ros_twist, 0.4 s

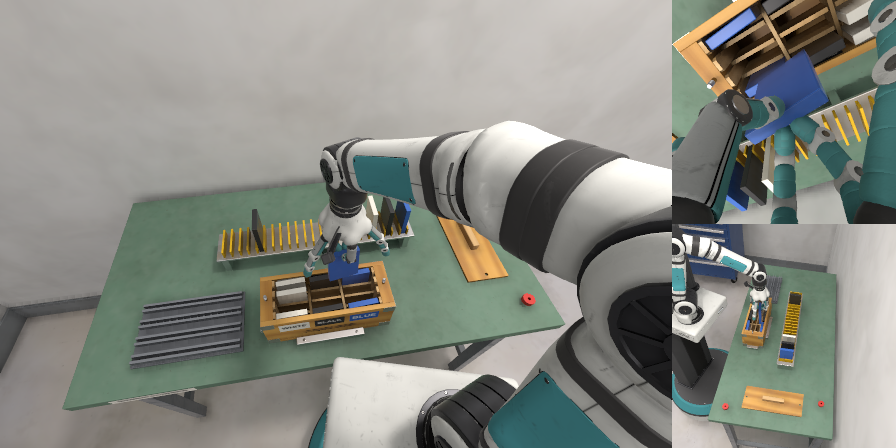R 384 222 258, 0 0 -100, 92 40 0, 11, tips 0 -13 147, 89 -29 145, 8 12 146, -8 12 146, -89 -29 145. Base. Camera 16 197 826, 61 7 -79, 12 -99 0

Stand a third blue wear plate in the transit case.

twist: {linear: {x: -0.008, y: -0.089, z: -0.021}, angular: {x: -0.01, y: 0.00, z: -0.32}}
gripper: {position: 0.000}
thumb: {thumb_x: 0.000, thumb_y: 0.000, thumb_z: 0.000}
index: {index_x: 0.000, index_y: 0.000, index_z: 0.000}
middle: {middle_x: 0.003, middle_y: -0.003, middle_z: 0.002}
ring: {ring_x: -0.003, ring_y: -0.001, ring_z: 0.002}
little: {little_x: 0.000, little_y: 0.000, little_z: 0.000}
cmd_vel: {linear: {x: 0.000, y: 0.000}, angular: {z: 0.000}}
